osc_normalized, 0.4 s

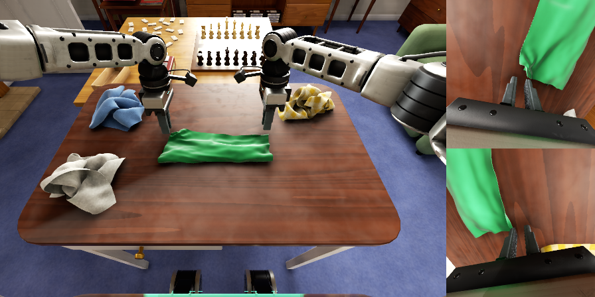R 515 -125 827, -20 -1 -98, 98 0 -20, 16. L 501 162 826, -21 0 -98, -98 0 21, 16. Base. Head 0 54. Camera 113 0 1260, 58 0 -81, 0 -100 0

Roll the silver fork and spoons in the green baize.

[-0.162, -0.061, 0.134, -0.001, -0.174, 0.000, 0.71, -0.152, 0.081, 0.136, 0.002, -0.167, 0.002, 0.70, 0.000, 0.000, 0.000, 0.000, 0.000]
